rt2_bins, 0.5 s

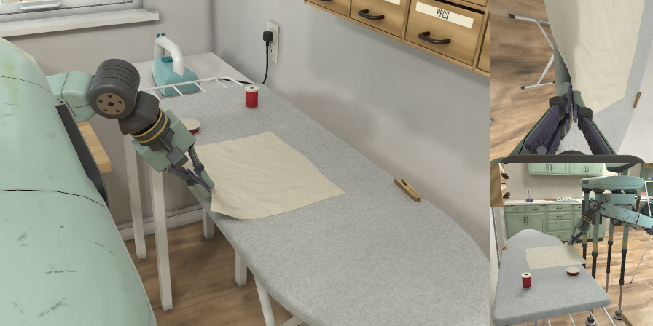R 440 -456 922, 0 -56 -83, 1 -83 56, 2. Camera -326 -158 1429, 78 -39 -49, -44 -90 1

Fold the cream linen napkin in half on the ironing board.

0 128 95 147 199 128 128 255
